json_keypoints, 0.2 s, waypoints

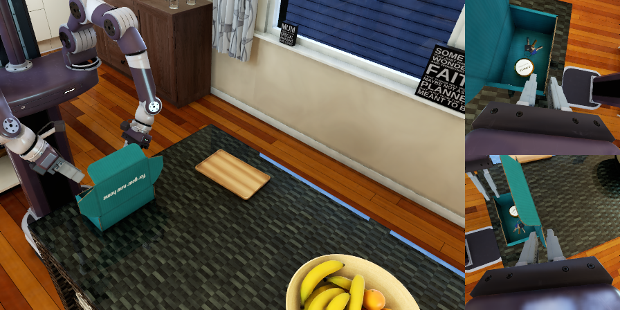R 534 -132 255, 30 51 -80, 95 -18 24, 20. L 432 88 109, 3 -59 -81, -100 -2 -3, 26. Base. Camera 1346 -441 989, -49 60 -64, 74 67 6
{"right": {"points": [498.7, -193.8, 351.2, 515.1, -128.6, 249.7, 553.6, -135.7, 259.4]}, "left": {"points": [428.2, 158.7, 205.7, 409.3, 87.2, 108.4, 455.0, 88.1, 109.6]}, "base": [0.0, 0.0, 0.000]}

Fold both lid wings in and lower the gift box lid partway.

{"right": {"points": [501.0, -211.1, 321.4, 517.7, -146.5, 219.7, 556.2, -153.5, 229.5]}, "left": {"points": [438.3, 188.5, 247.4, 434.1, 120.4, 146.4, 476.4, 123.3, 151.7]}, "base": [0.1, -0.5, 0.000]}
